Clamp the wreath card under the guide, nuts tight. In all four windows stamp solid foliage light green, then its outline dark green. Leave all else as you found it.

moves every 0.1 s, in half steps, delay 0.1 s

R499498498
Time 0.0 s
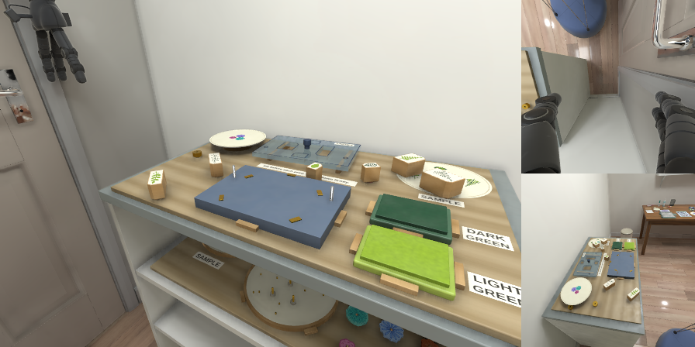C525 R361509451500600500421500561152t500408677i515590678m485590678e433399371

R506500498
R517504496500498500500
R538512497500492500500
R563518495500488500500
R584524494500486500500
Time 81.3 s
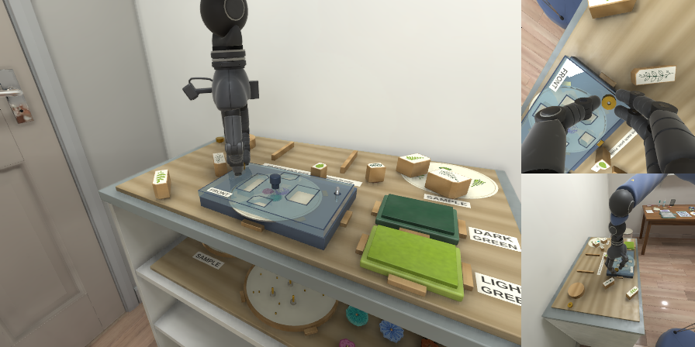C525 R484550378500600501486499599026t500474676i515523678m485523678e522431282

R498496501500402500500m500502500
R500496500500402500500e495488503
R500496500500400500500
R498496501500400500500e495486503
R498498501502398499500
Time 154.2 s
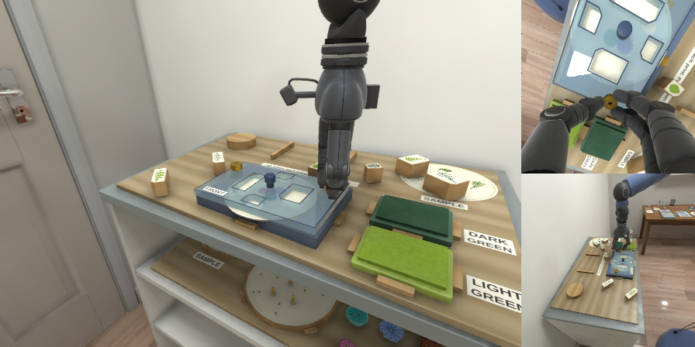C525 R525550349500600500514500599010t500483675i515517676m485515676e530427248

R497500499500422500500
R497500499500428500500e500494504
R497498499500440500500
R496498500500462500500
hold
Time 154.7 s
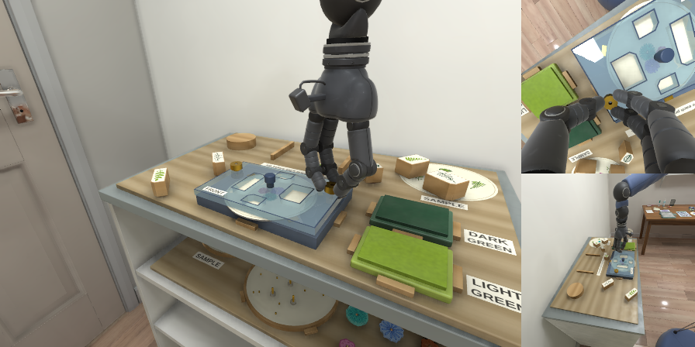C525 R526550349500600500455500589010t500483675i515517676m485515676e530424249

R494500499
hold
R494498499500496500500
R494500499500482500500
R497500499500464500500
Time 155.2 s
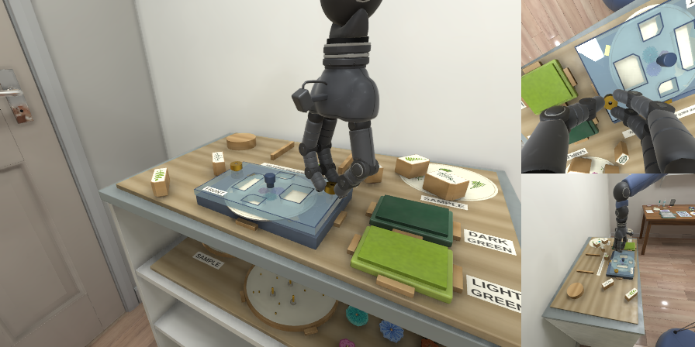C525 R526550349500600500451499587010t500483675i515517676m485515676e530424249

R497498499499442498500e501494509
R497498499499424498500
R497500499500412500500e501490509
R497500499500404500500
R497498499500400500500
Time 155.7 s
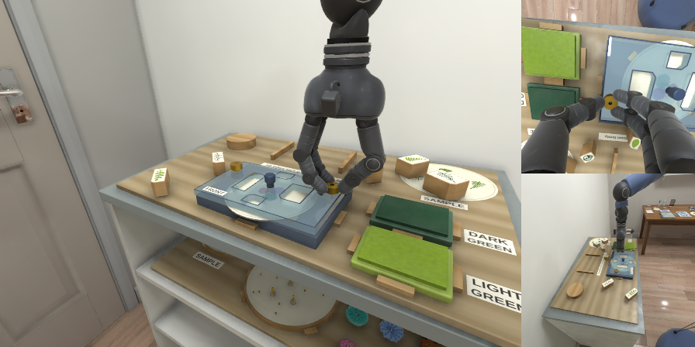C525 R526550350500600500406500535010t500483675i515517676m485515676e530421251

R497498499500398500500e501488509
R497498499500400500500
R497498499500400500500e501486509
R497498499500400500500
R497498499502400499500e500484507
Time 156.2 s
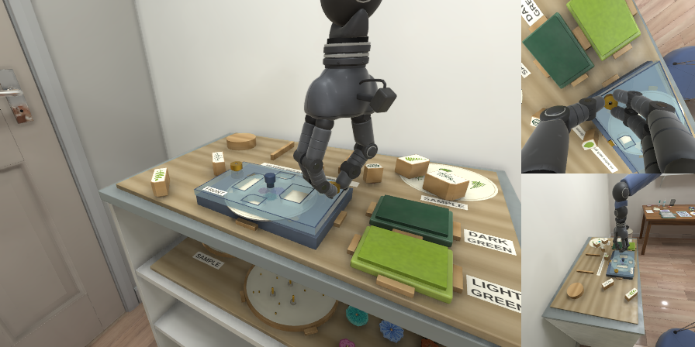C525 R526550351500600500410500457010t500483675i515517676m485515676e530418253

R497498499502398499500
R497498499500396500500
R497498499500396500500
R497498499500394500500e500484507
R496498498502394499500
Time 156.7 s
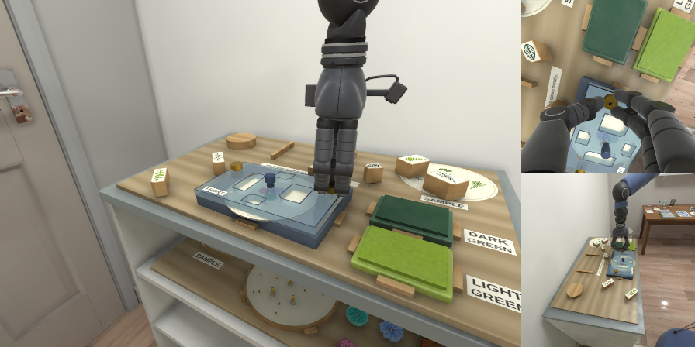C525 R525550351500600500489500401010t500483675i515517676m485515676e530413256

R496498498500394500500e500482507
R499498498500396500500
R499498498500396500500e499480510
R497496499500504500500
hold
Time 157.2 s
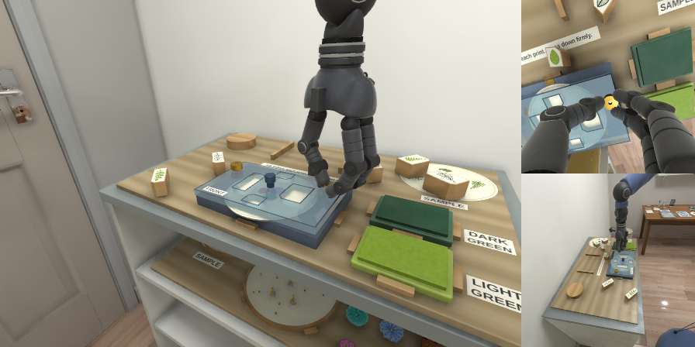C525 R525550351500600500556500417010t500483675i515517676m485516676e530409258

hold
hold
hold
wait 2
R497498499500488500500e501516494
R497498499500472500500e502522492
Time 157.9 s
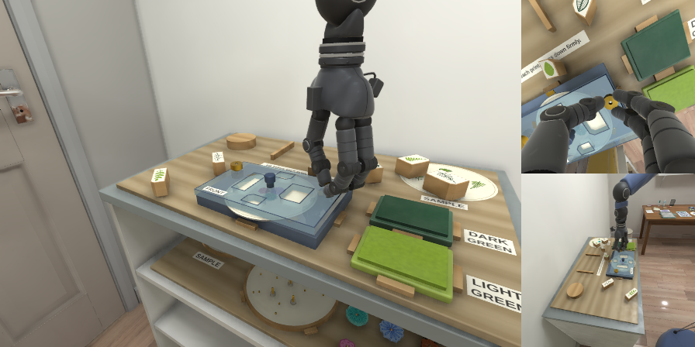C525 R525550351500600500542500409010t500484675i515516676m485516676e530410257

R497498499500448500500
R497496499500426500500i500480491
R496496498500414500500
R496496498501410502500
R496496498501416502500
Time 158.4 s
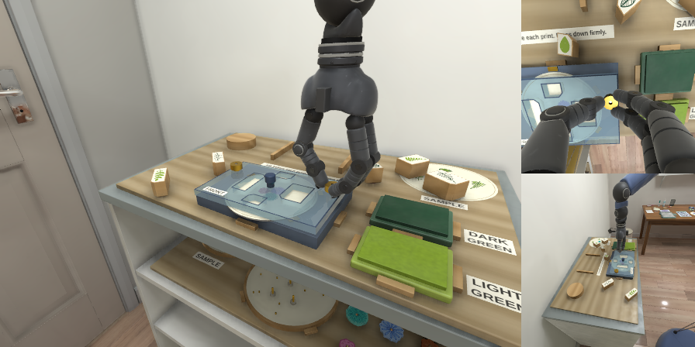C525 R525550351500600499581500441010t500483675i515517676m485516676e530411257

R496498498500426500500e499488503
R496498498500450500500
R496496498500476500500
hold
hold
